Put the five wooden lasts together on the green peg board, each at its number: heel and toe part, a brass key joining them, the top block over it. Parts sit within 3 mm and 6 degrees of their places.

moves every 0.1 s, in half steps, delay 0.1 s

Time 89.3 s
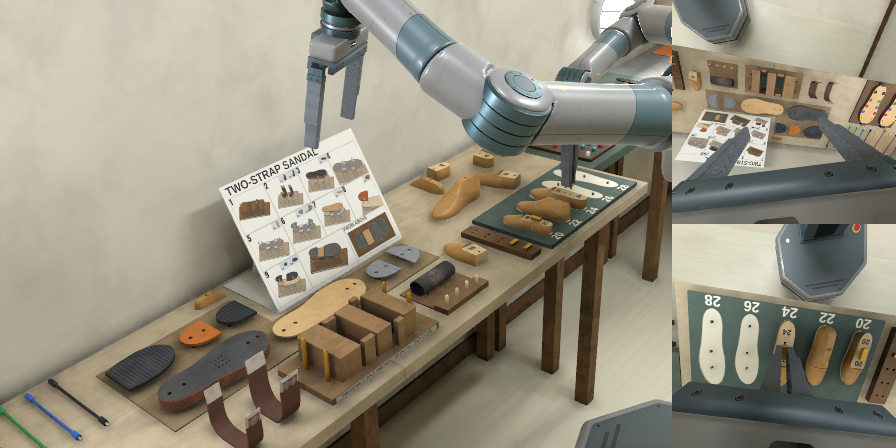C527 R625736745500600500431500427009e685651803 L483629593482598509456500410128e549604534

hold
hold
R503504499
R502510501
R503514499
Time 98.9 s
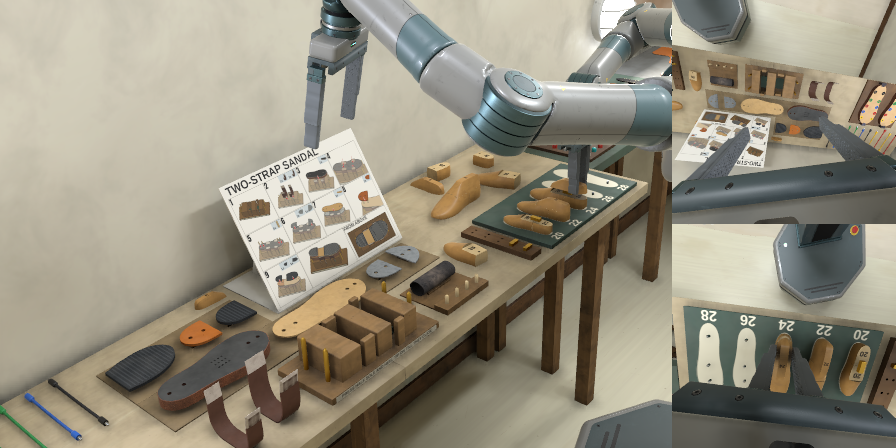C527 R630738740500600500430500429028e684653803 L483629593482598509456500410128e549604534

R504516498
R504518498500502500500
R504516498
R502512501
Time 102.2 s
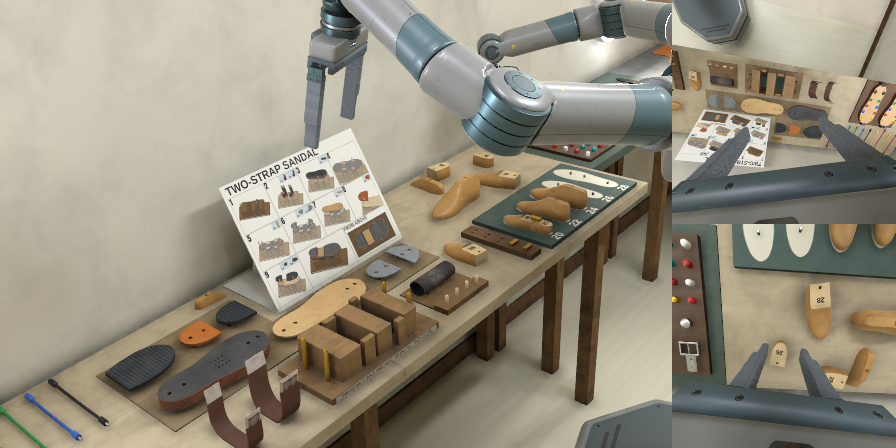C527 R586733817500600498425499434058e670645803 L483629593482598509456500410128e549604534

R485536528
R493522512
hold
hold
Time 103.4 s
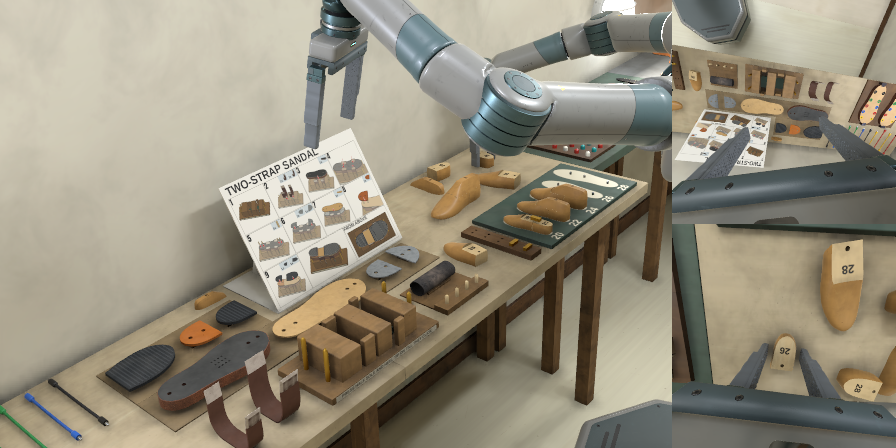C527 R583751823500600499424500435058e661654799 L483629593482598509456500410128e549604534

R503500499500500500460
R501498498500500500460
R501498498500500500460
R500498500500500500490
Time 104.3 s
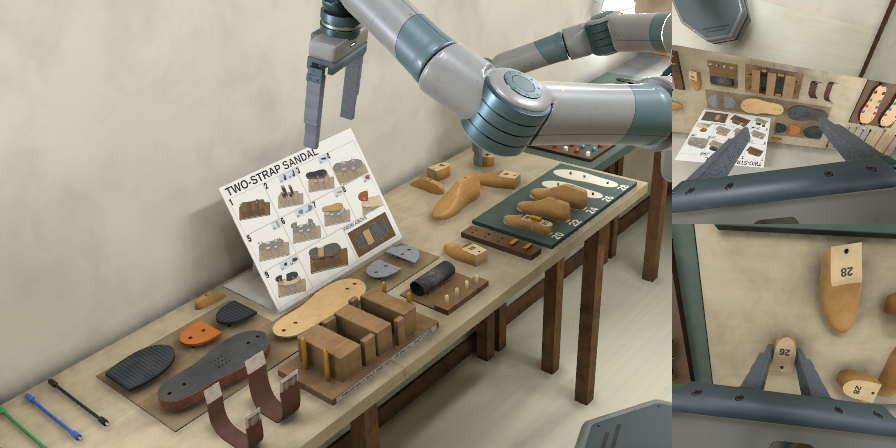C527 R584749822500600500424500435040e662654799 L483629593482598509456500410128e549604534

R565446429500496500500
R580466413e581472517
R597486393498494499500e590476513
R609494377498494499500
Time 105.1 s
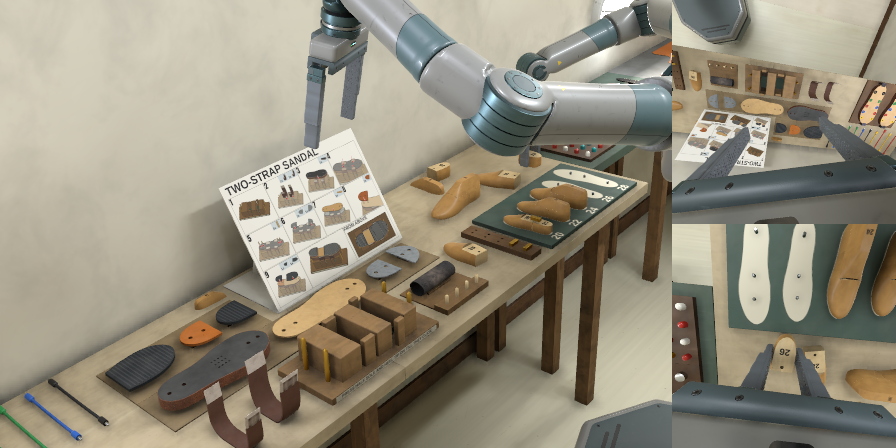C527 R613740789500600501428500431040e693645804 L483629593482598509456500410128e549604534

R612500376498494499500
R599500389498494499500
R580500408
R564502427498496499500
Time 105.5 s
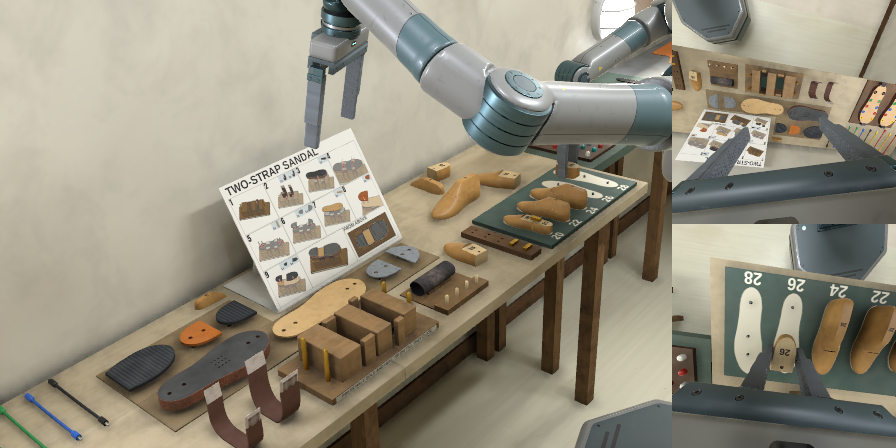C527 R633740768499600501431500428040e705645803 L483629593482598509456500410128e549604534

R546508448
R531512465
R518518483
R507522493e492504502
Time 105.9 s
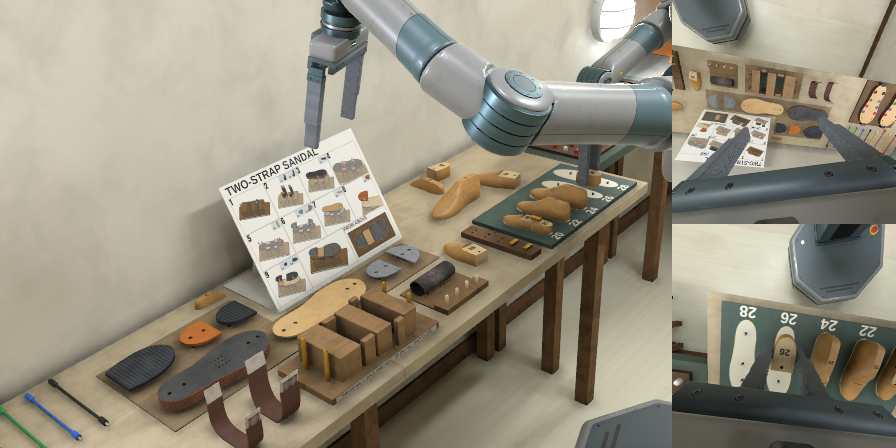C527 R642741757500600501432500427040e708646802 L483629593482598509456500410128e549604534

R504520498
R503514499
hold
hold
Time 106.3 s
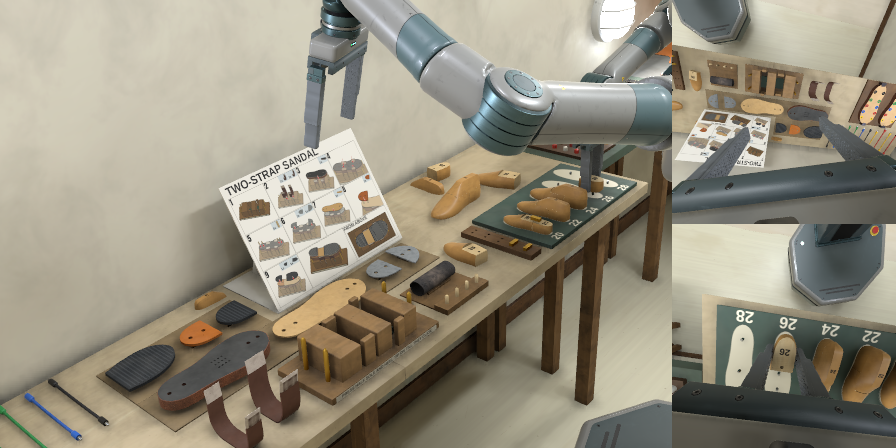C527 R643744756500600500432500427040e707647802 L483629593482598509456500410128e549604534

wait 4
R502498501
hold
hold
hold
R500504500
R501510498
R503514499
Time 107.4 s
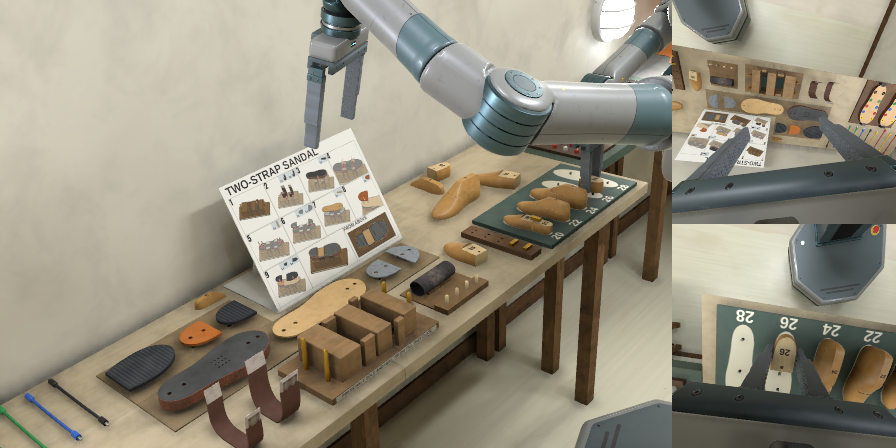C527 R643745757500600500432500427040e707647802 L483629593482598509456500410128e549604534

R503516499
R503514499
R501512498
hold
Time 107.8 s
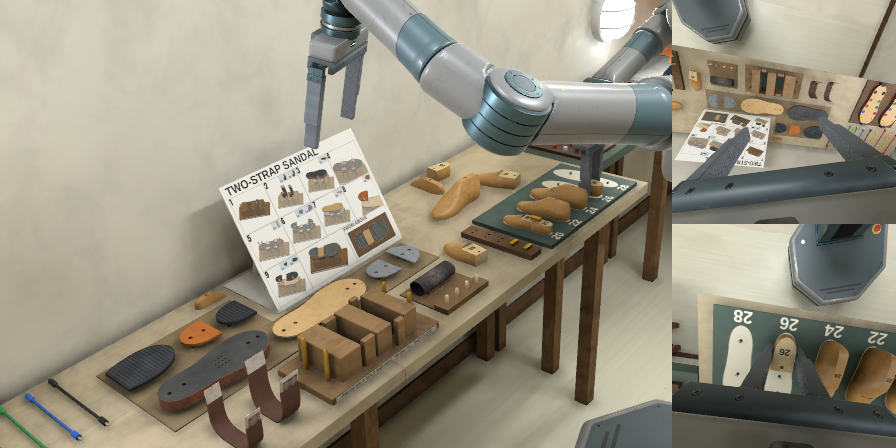C527 R643748756500600500432500427040e707648802 L483629593482598509456500410128e549604534

hold
hold
R500502500500500500512
hold
hold
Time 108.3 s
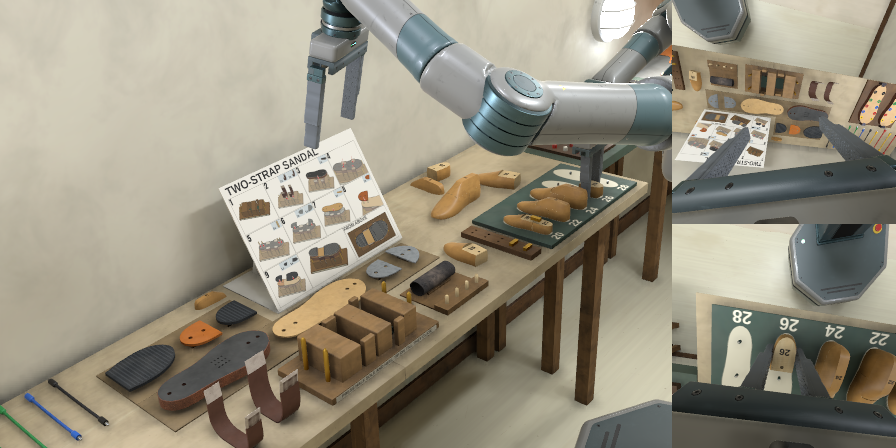C527 R643748756500600500432500427051e706648802 L483629593482598509456500410128e549604534

R503498499
R503490499
R503474499
R500448500
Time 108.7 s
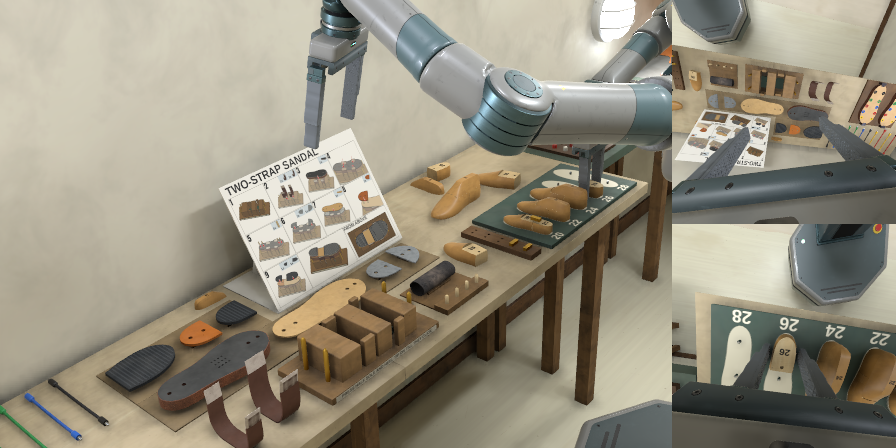C527 R643748756500600500432500427052e706648802 L483629593482598509456500410128e549604534

R498416496
R490406489
R475412480
R452440463
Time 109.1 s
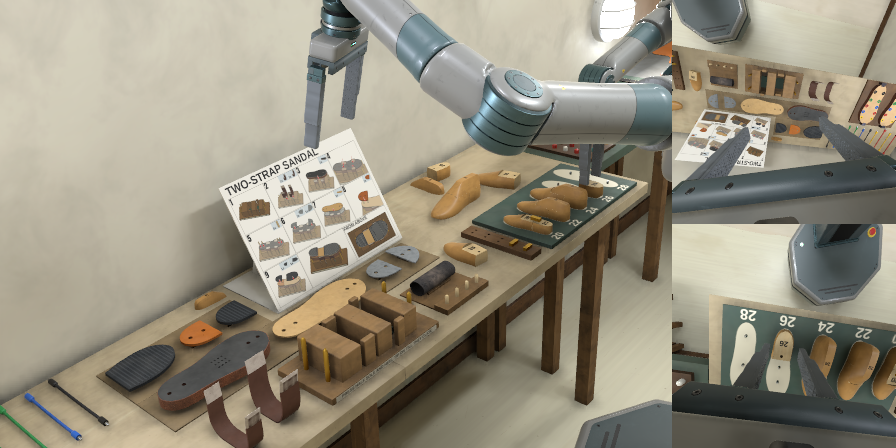C527 R642736756500600500432500427052e709644803 L483629593482598509456500410128e549604534

R428468449498502499500e388514511
R404488431498502499507
R382496418500504500500
R367498404500504500505
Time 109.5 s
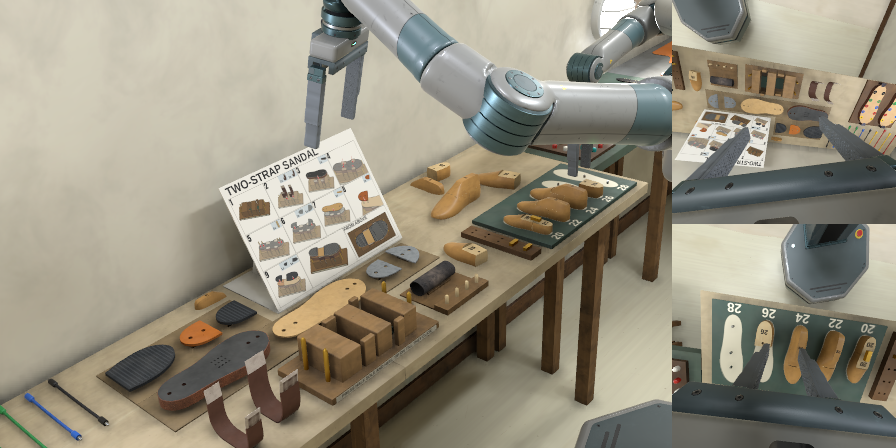C527 R631729748500600500431500427059e692646804 L483629593482598509456500410128e549604534

R359498397500506500500
R357498393499506502505e303532442
R354498394499506502500e313522430
R356498395501506503500
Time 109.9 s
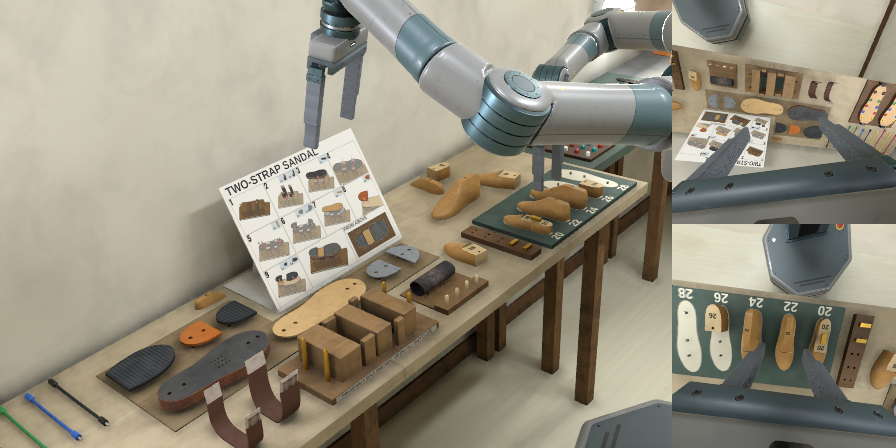C527 R606729731501600500429501430069e657653798 L483629593482598509456500410128e549604534

R355498396501506503500
R356498397499506502500
R358500399499504502500
R368506405499504502500
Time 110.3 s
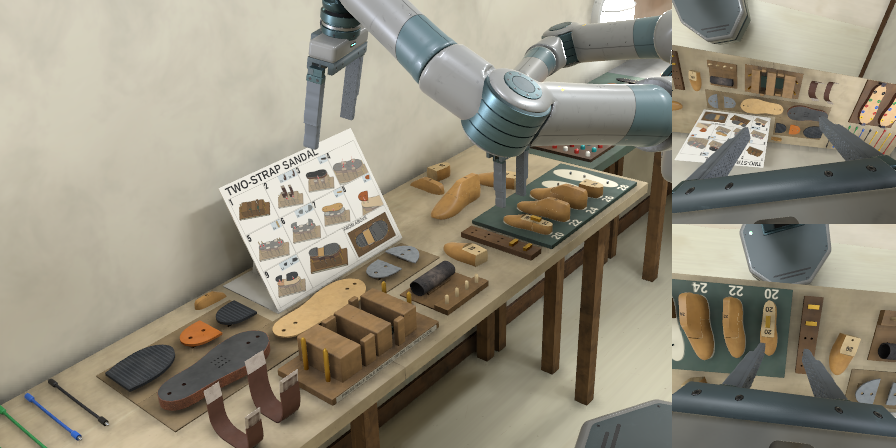C527 R580729712501600500427501432069e627656782 L483629592482598509456500410128e549604534

R383518416500504504500
R404532434
R429544451
R453544469
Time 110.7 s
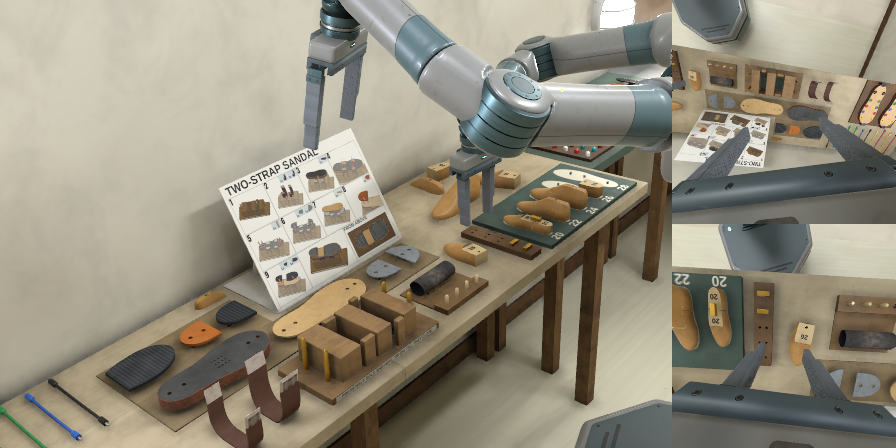C527 R558732696501600500425501434069e609658764 L483630592482598509456500410128e549604534

R474534484499502502500
R490520494
R497510501
hold
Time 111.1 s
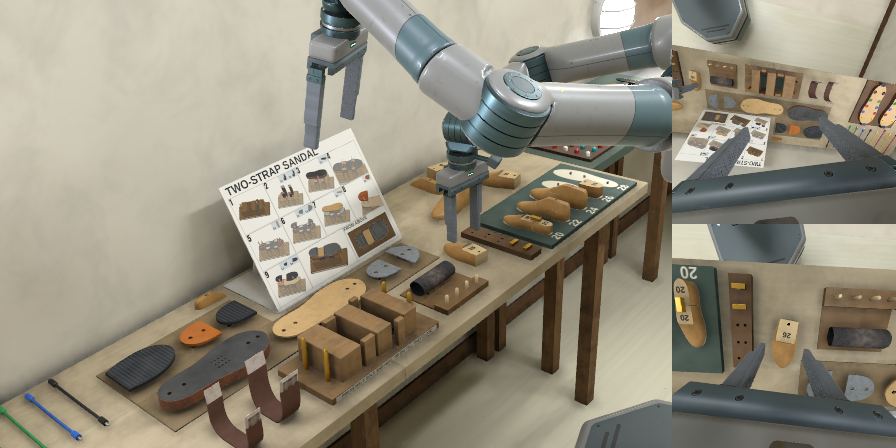C527 R552738692501600500424500435069e605662757 L483629592482598509456500410128e549604534

hold
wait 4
R503496502
hold
hold
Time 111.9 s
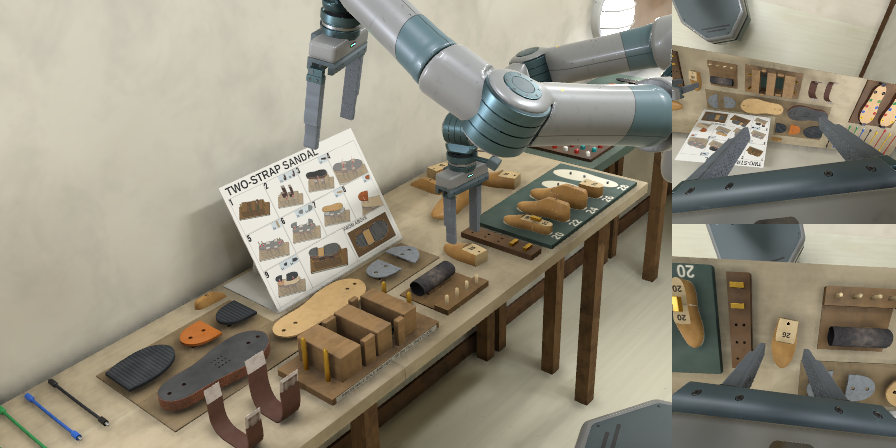C527 R552739692500600500424500435069e605662758 L483629592482598509456500410128e549604534

hold
R502522501
R502546501
R503564502
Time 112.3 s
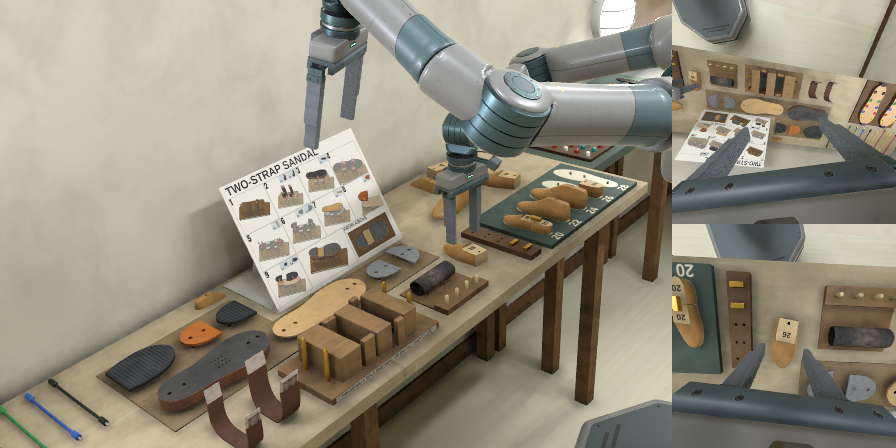C527 R552740692500600500424500435069e605663758 L483629592482598509456500410128e549604534

R503562502
R502544501
R503524499
R503508499
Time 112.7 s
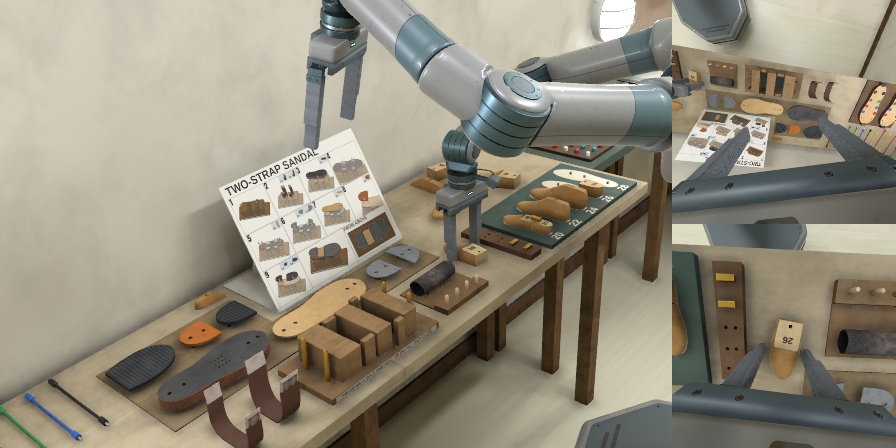C527 R552750692500600500424500435069e607668756 L483629592482598509456500410128e549604534

R502502501502498501460
R502498501502498501460
R502498501500500500460
R502498501500500500490
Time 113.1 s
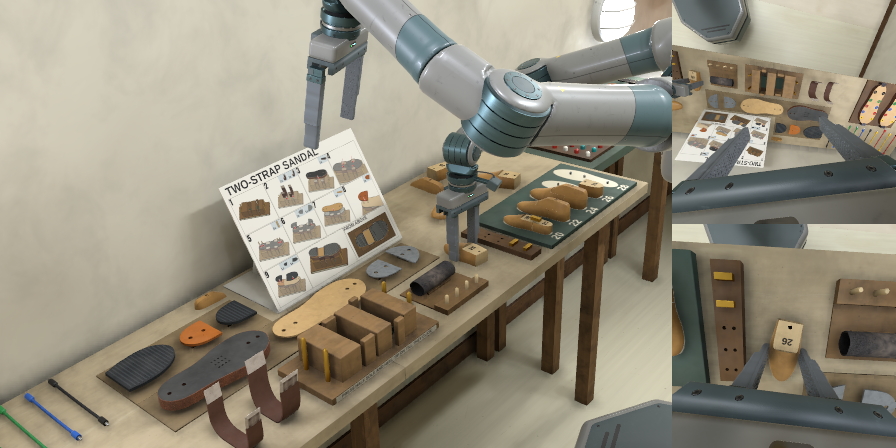C527 R552751692500600500425500434054e607669755 L483629592482598509456500410128e549604534

R502496501499500502490
R505482503499500502490
R509462508
R522428521500500500500
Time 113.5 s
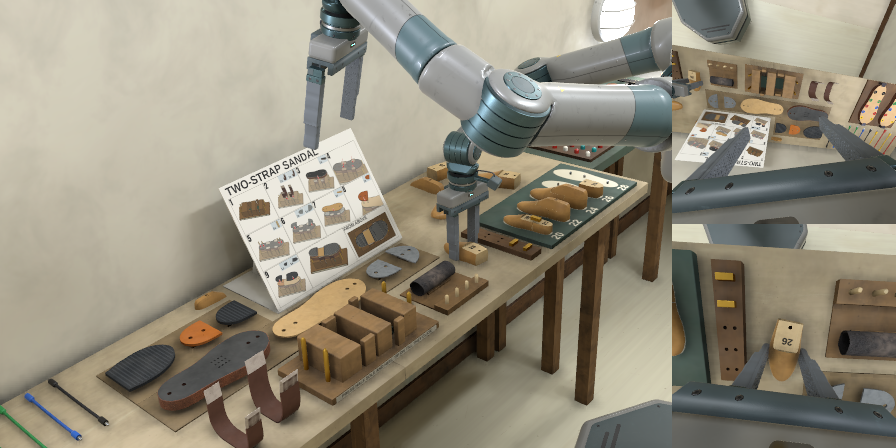C527 R552750692500600500425500434054e607669756 L483630592482598509456500410128e549604534

R538404537
R561398561501496498500
R581412583
R604444606499494497500
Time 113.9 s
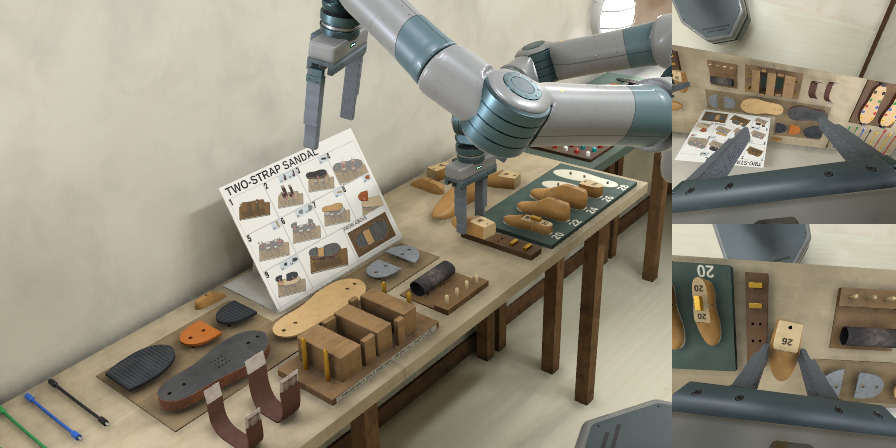C527 R559735700499600500425500433054e610661764 L483630592482598509456500410128e549604534

R618472622498494499500
R627490633498492499500
R631498635499492497500
R632500633501492498500
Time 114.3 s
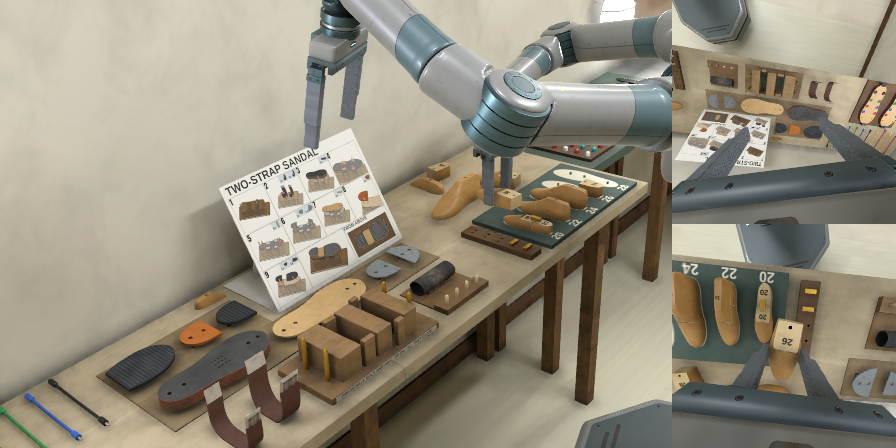C527 R578729721499600499428499431054e630655784 L483629593482598509456500410128e549604534

R632500633501492498500
R632498633501490498500
R629498634501492498500e683460554
R627500630501492498500
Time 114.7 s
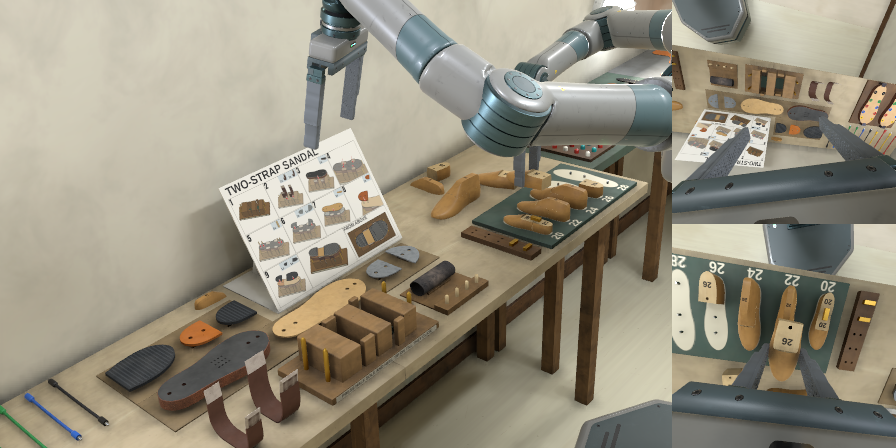C527 R601729744499600500432499427054e660651799 L483629592482598509456500410128e549604534

R619500620
R603500603501496498500
R584506585501496498500
R558522559
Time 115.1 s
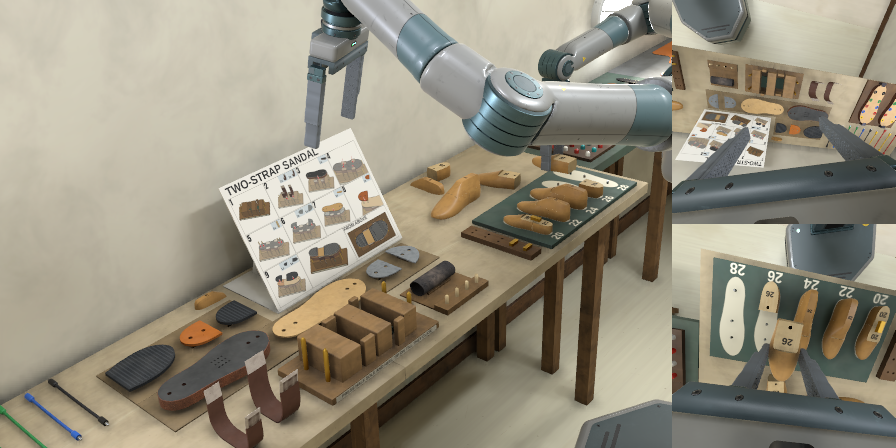C527 R621730765500600500435500424054e691645804 L483629593482598509456500410128e549605534

R538540537
R519556519
R509566508
R503558502
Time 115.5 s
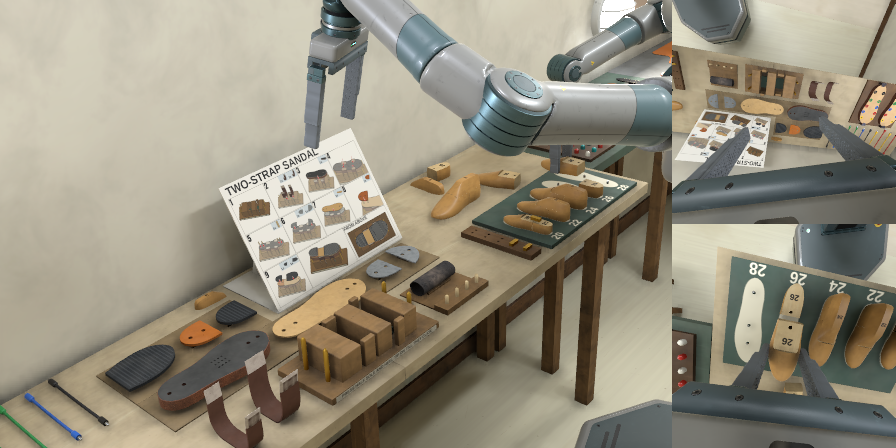C527 R627737772500600500435500424054e702644804 L483629593482598509456500410128e549604535

R501540498
R501520498
hold
R503500499
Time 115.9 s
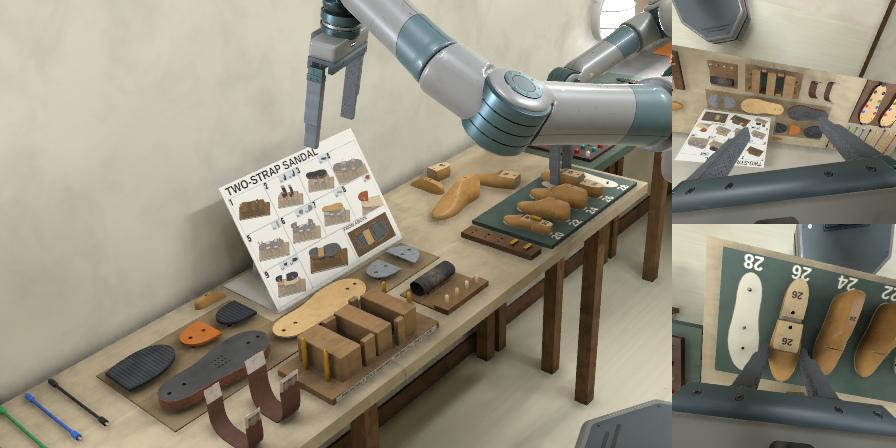C527 R627745772500600500435500424054e700647803 L483629593482598509456500410128e549604534

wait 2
R505500496
R508502491500498500500
R508504491
R506506494
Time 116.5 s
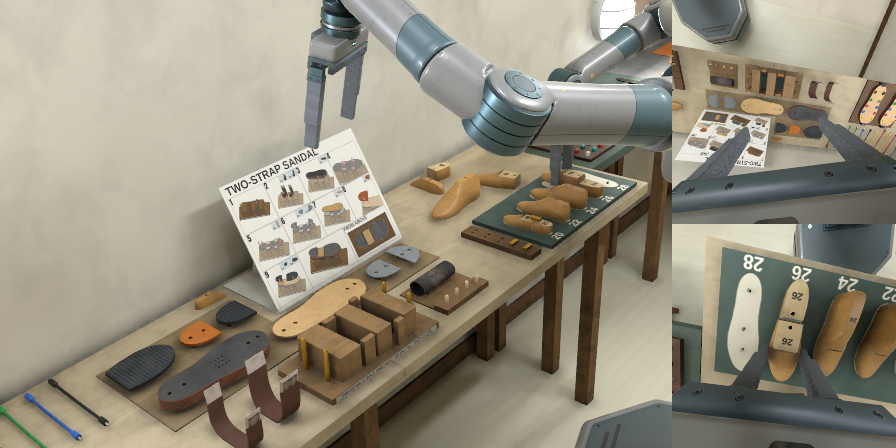C527 R627745771500600500435500424054e700648803 L483629593482598509456500410128e549604534

R503510499
R501514498e490502501
R501514498e490500501
R502512501
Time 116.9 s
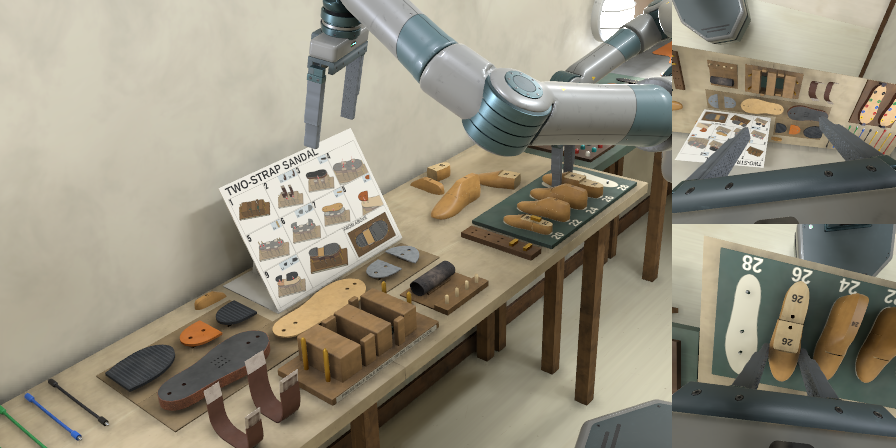C527 R628747771500600500436500423054e700648803 L483629593482598509456500410128e549604534

hold
hold
hold
hold
R503500499500500500512
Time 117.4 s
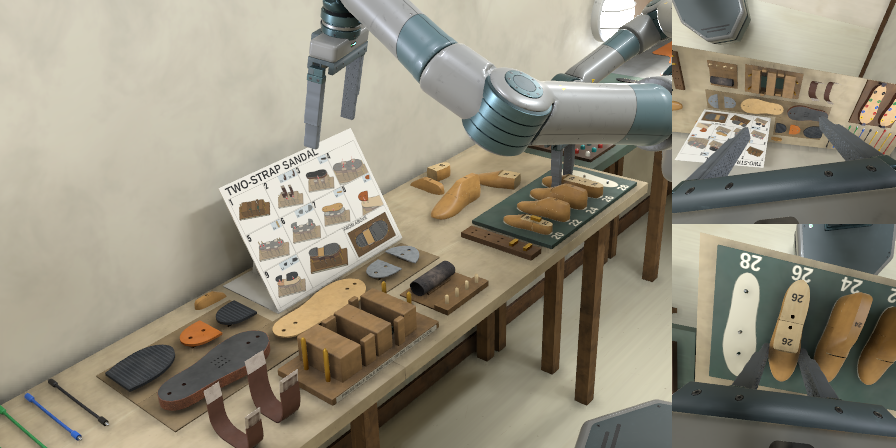C527 R628748771500600500436500423054e699648803 L483629592482598509456500410128e549604534

hold
hold
hold
R501490498
R501476498
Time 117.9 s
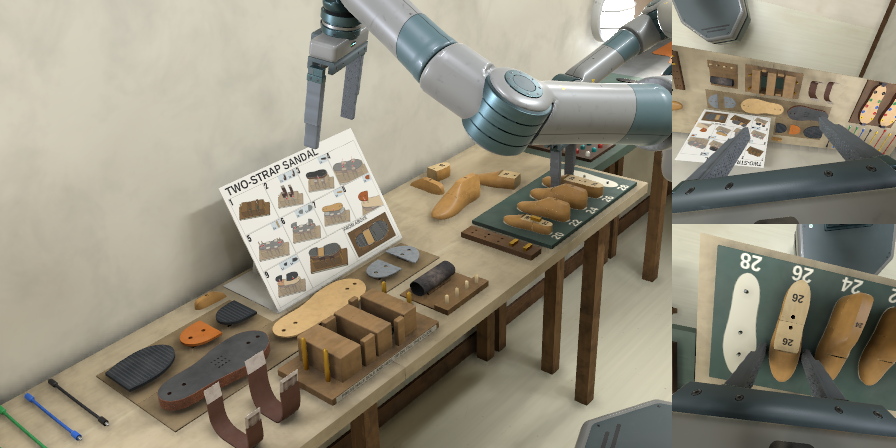C527 R628749771500600500436500423066e699648803 L483629593482598509456500410128e549604534

R500450500
R502422501
R499412494499498502500
R495426485500494500500
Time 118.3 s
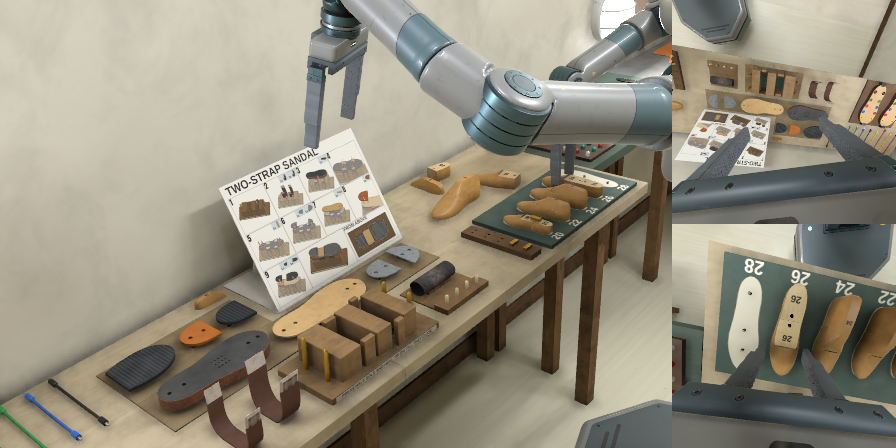C527 R628741771500600500436500423066e701646804 L483629593482598509456500410128e549604534

R482454468500484500500
R470478449500472500500
R453492424500458500486
R438496398500446500500e376526499
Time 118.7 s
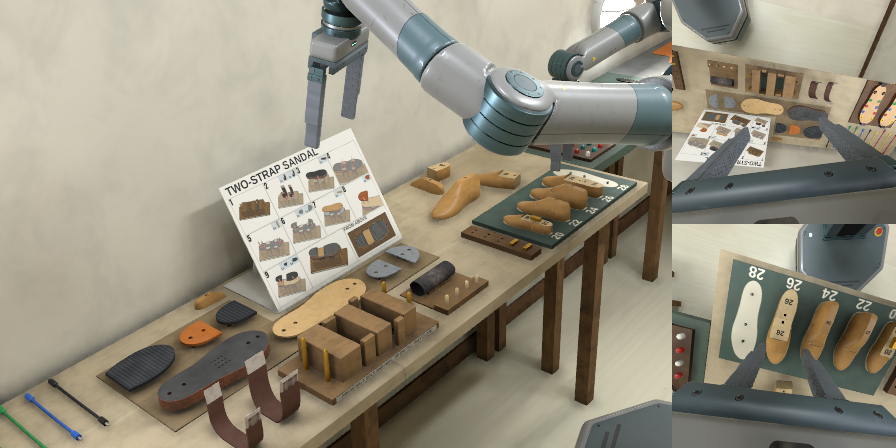C527 R625731766500600500443500418066e699644804 L483629593482598509456500410128e549604534

R427498375500432500472e344528491
R416498359500418500500e319528478
R412498349500408500488e308530461
R408498345500402500500e300526443
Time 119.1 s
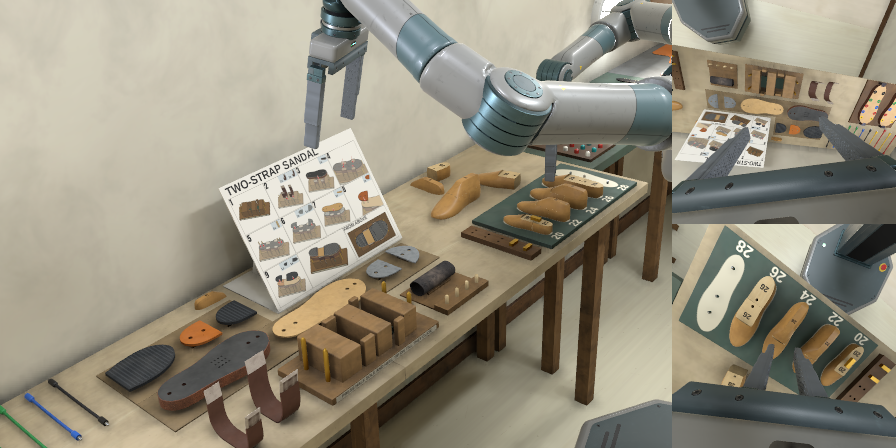C527 R613731746500600500478500402036e674648803 L483629593482598509456500410128e549604534

R410498346500402500500e305520427
R411500347499408502500e316514413
R418508358499420502500
R427520375499432502500
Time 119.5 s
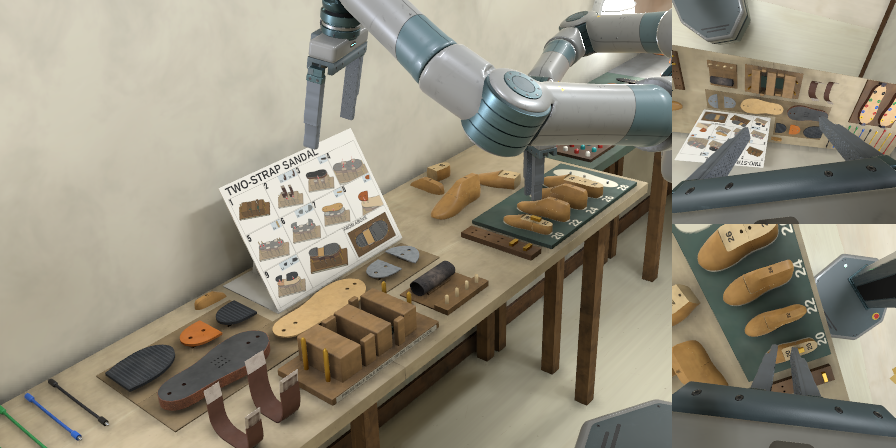C527 R596731719500600500536500407024e639652791 L483630592482598509456500410128e549604534

R441532398497444501500
R456542423497458501500
R472542450499472502500
R485532472499484502500
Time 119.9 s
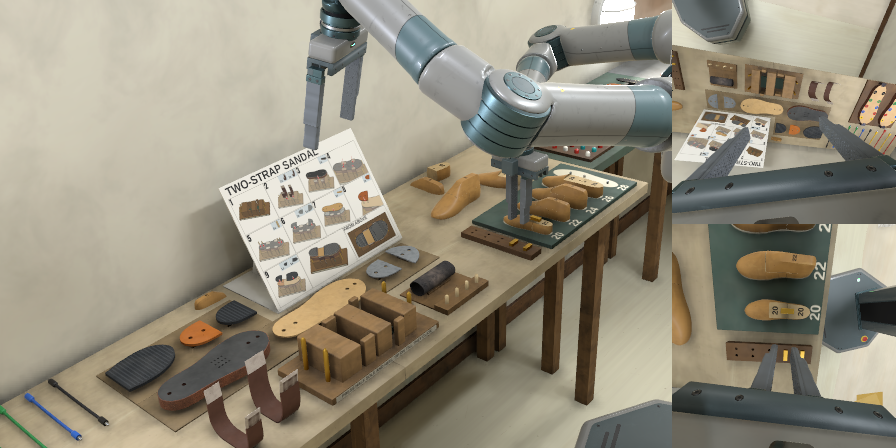C527 R585736699501600500568500426024e619656776 L483630592482598509456500410128e549604534

R494520487
hold
hold
hold
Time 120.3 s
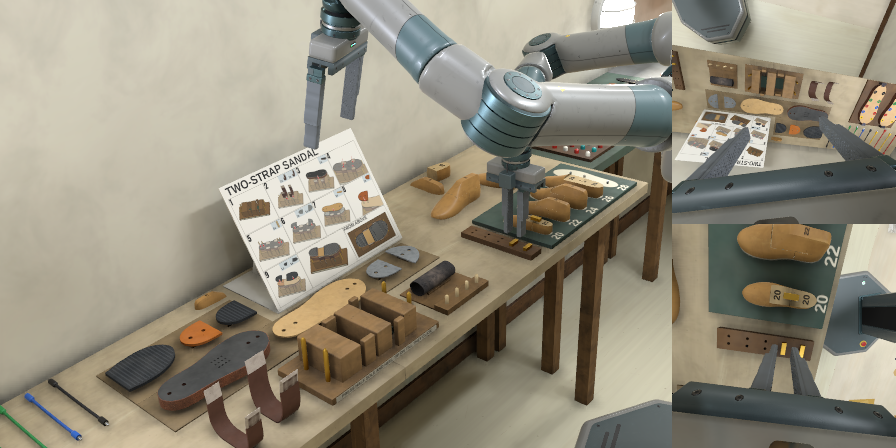C527 R582741695500600500573500432024e616659772 L483629592482598509456500410128e549604534

R501514498
R501528498
R501534498
R503530499
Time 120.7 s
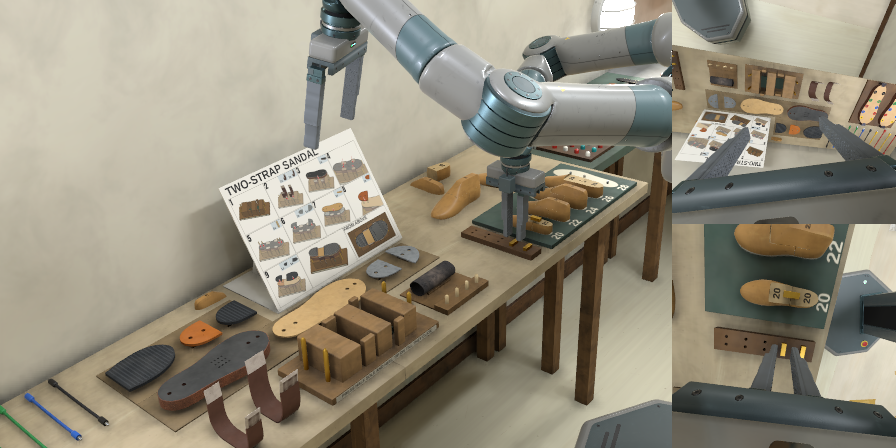C527 R582744695500600500573500431024e616660771 L483629592482598509456500410128e549604534

R503518499
R502508501
R502502501
R502500501500500500476
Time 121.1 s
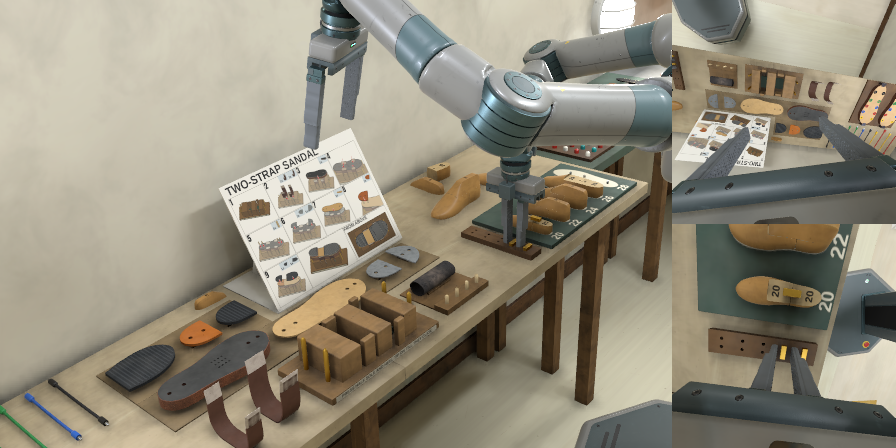C527 R582748695500600500573500431024e617663771 L483629592482598509456500410128e549604534

hold
hold
hold
R503496499
R504482500
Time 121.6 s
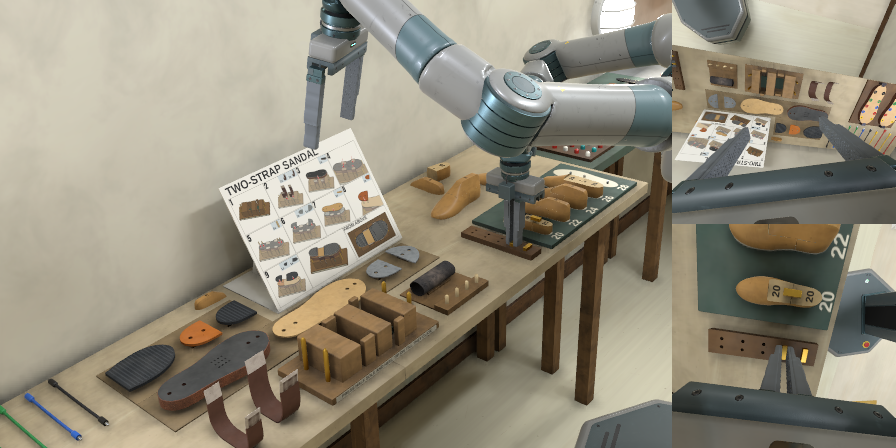C527 R582748695500600500573500431009e617663771 L483629592482598509456500410128e549604534

R504464500
R505432503
R507410507500504500500
R519412519500512500500
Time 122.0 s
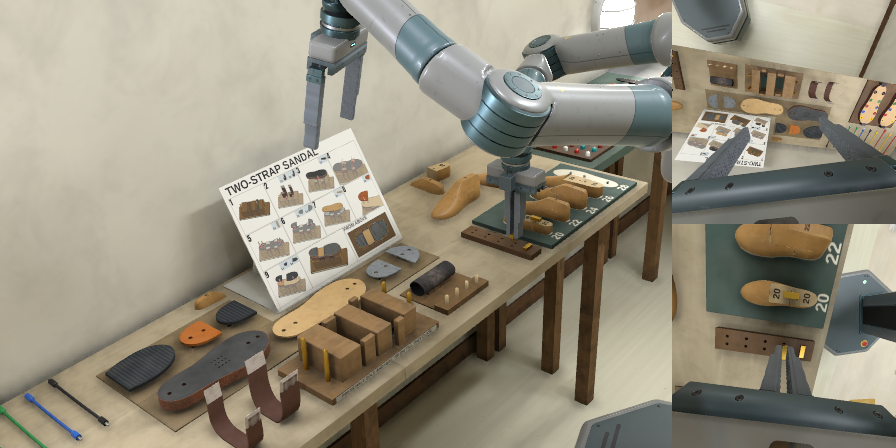C527 R582740695500600500573500431009e616660772 L483629592482598509456500410128e549604534

R533432534500522500500
R551462558500536500500
R567482579500550500500
R588494601501566498500
